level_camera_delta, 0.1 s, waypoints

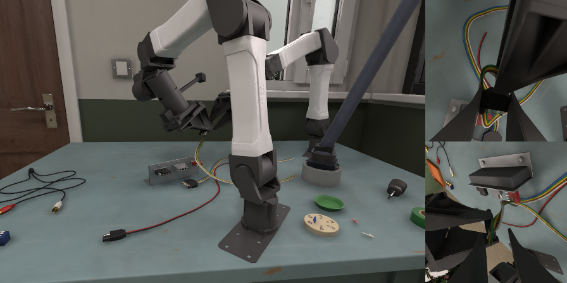R 4 116 668, -49 64 -59, 57 75 33, 28. L -15 123 651, 50 83 24, 65 -17 -74, 31. Camera 262, 1 25 97, 100 -2 0

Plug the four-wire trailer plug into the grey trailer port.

R520490510499499501500 L500500500500500501490
